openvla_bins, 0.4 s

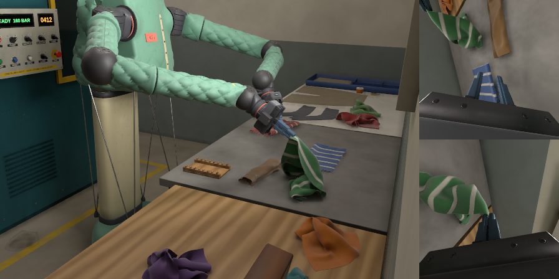R 271 -15 1333, 69 63 -35, 47 -76 -45, 2. L 277 -61 1613, 26 90 -34, -33 41 85, 29. Base. Camera 1393, 2 -95 -32

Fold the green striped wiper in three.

125 111 127 95 93 138 0 128 128 128 128 128 128 66 128 128 128
